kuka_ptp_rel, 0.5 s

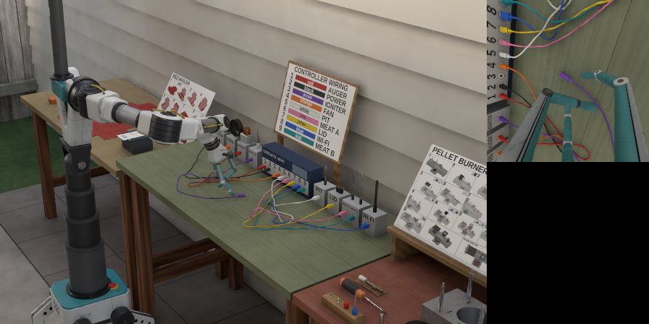R joints 93 76 -108 111 -118 60 59, 522 -380 49, 40 -10 -91, -88 22 -42, 73, tips 0 53 154, 32 19 200, -33 18 199. Torso joints 415. Base. Camera -788 -2753 1330, 45 80 -40, 87 -50 0

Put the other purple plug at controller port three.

GRIP(58.8)
SET_index({index_x -15.3, index_y -9.1, index_z -0.1})
SET_middle({middle_x 15.3, middle_y -8.1, middle_z 1.0})
